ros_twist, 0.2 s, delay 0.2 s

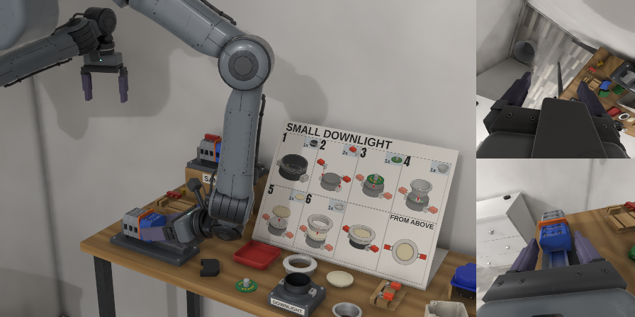R 126 -309 59, 32 89 -33, 94 -34 0, 70. L 460 -54 268, 0 0 -100, 0 -100 0, 94. Base. Camera -1054 -744 707, 91 19 -36, 20 -98 0

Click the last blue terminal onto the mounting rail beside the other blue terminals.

right_twist: {linear: {x: 0.004, y: -0.001, z: 0.056}, angular: {x: 0.01, y: 0.02, z: 0.00}}
right_gripper: {position: 0.070}
left_twist: {linear: {x: 0.000, y: 0.000, z: 0.000}, angular: {x: 0.00, y: 0.00, z: 0.00}}
left_gripper: {position: 0.094}
cmd_vel: {linear: {x: 0.000, y: 0.000}, angular: {z: 0.00}}
